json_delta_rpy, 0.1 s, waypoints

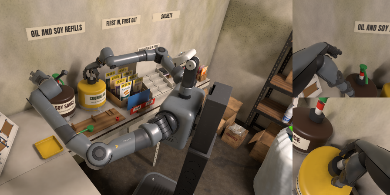R 696 -68 208, 0 0 -100, 98 19 0, 67, tips 16 5 123, 27 88 125, 6 88 125, -13 40 67. L 688 276 365, 37 -67 -65, -92 -17 -35, 96, tips 17 13 122, 29 -106 123, 6 -107 125, -18 -107 121. Base. Camera -117 908 957, 31 -76 -57, -89 -45 11

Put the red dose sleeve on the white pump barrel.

{"right": {"position": {"x": 0.0, "y": 0.0, "z": 40.0}, "rotation": {"roll": -0.1, "pitch": 0.1, "yaw": 0.2}, "grip": 0.70, "thumb": {"thumb_x": 0.1, "thumb_y": -0.1, "thumb_z": -0.1}, "index": {"index_x": -0.3, "index_y": -0.2, "index_z": 0.0}, "middle": {"middle_x": 0.0, "middle_y": -0.2, "middle_z": 0.0}, "ring": {"ring_x": -0.1, "ring_y": 0.0, "ring_z": 0.2}}, "left": {"position": {"x": -0.7, "y": 0.0, "z": -0.2}}, "base": {"forward": 0.3, "left": 0.0, "turn_left": 0.0}}
